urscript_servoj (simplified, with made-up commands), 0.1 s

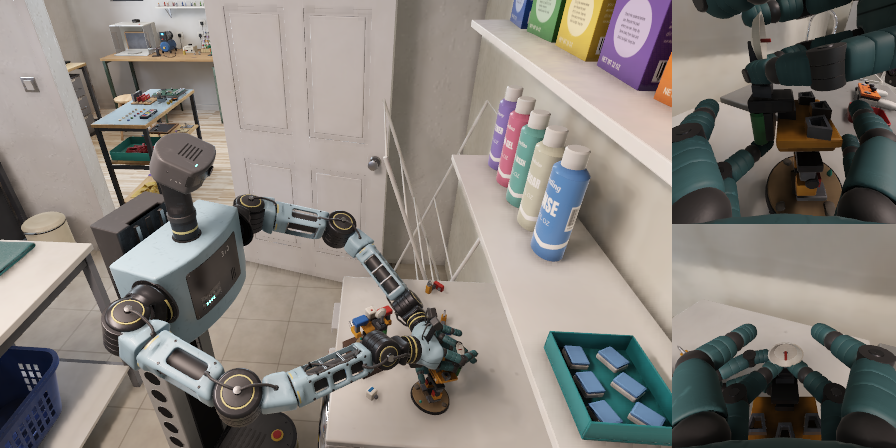R joints 72 10 -74 60 46 -23 114, 723 84 168, 73 59 -33, 63 -78 -1, 47, tips 19 -32 131, 19 32 131, -19 10 132, -19 -8 132. L joints 75 31 -104 59 -136 -31 -44, 700 73 100, 62 -78 -5, -77 -63 10, 112, tips 19 66 131, 19 -66 131, -19 -18 129, -19 66 131. Torso joints 680. Base. Camera 701 -648 958, -31 78 -54, 93 36 -1
right: servoj([1.2575, 0.1685, -1.2866, 1.0556, 0.8027, -0.4026, 1.9868])
right: rq_move(147)
right: set_thumb([0.019, -0.032, 0.131])
right: set_index([0.019, 0.032, 0.131])
right: set_middle([-0.019, 0.010, 0.132])
right: set_ring([-0.019, -0.008, 0.132])
left: servoj([1.3008, 0.5460, -1.8170, 1.0333, -2.3808, -0.5378, -0.7680])
left: rq_move(0)
left: set_thumb([0.019, 0.066, 0.131])
left: set_index([0.019, -0.066, 0.131])
left: set_middle([-0.019, -0.018, 0.129])
left: set_ring([-0.019, 0.066, 0.131])
set_torso([0.680])
set_base([0.000, 0.000, 0.0000])

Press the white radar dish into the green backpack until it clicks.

right: servoj([1.2665, 0.1605, -1.2991, 1.0337, 0.8346, -0.4026, 1.9639])
right: rq_move(146)
right: set_middle([-0.019, -0.008, 0.124])
right: set_ring([-0.019, 0.010, 0.123])
left: servoj([1.2879, 0.5324, -1.8177, 1.0096, -2.3853, -0.5445, -0.7819])
left: set_middle([-0.019, -0.014, 0.128])
set_base([0.000, 0.000, -0.0001])
